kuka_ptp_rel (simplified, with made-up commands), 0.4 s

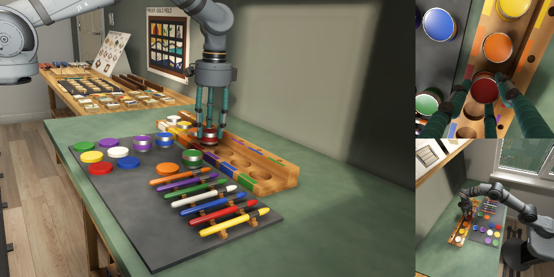R joints 8 -8 55 65 -19 70 12, 689 -21 863, 0 1 -100, 52 86 0, 50. Torso joints 736. Base. Camera 183 -732 1158, 54 77 -34, 83 -56 5

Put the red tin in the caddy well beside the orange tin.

PTP_REL {A1 0.08, A2 -0.12, A3 1.44, A4 1.53, A5 1.27, A6 -3.96, A7 1.31}
GRIP(40.5)
